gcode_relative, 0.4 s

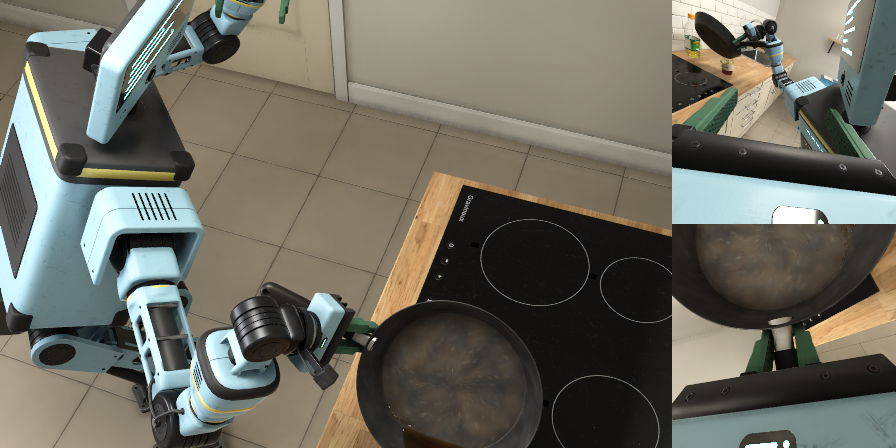R 340 -643 257, 76 1 -65, -63 -26 -73, 25. L 417 42 366, -47 -88 -7, -88 46 12, 110. Camera 69 -1307 1438, 21 59 -78, 91 -40 -5

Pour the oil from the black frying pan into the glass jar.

T1 G91 G1 X-0.8 Y-0.6 Z1.6 A0.5 B-0.4 C0.0 S0.2
